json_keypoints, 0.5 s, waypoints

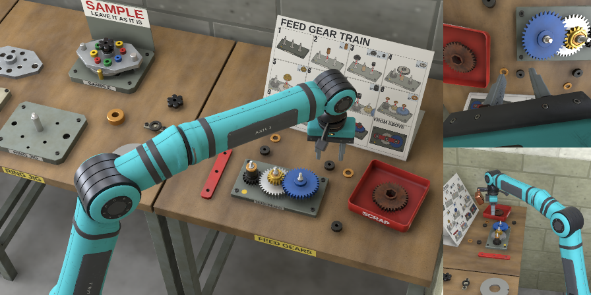R 618 -533 116, 0 0 -100, -22 97 0, 44. Camera -524 -809 1565, 57 29 -77, 36 -93 -8
{"arm": {"points": [618.6, -533.6, 236.1, 625.4, -564.5, 116.0, 611.0, -501.7, 116.3]}}

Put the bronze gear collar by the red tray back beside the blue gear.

{"arm": {"points": [661.4, -574.3, 166.7, 676.5, -602.6, 46.6, 645.5, -546.2, 46.7]}}
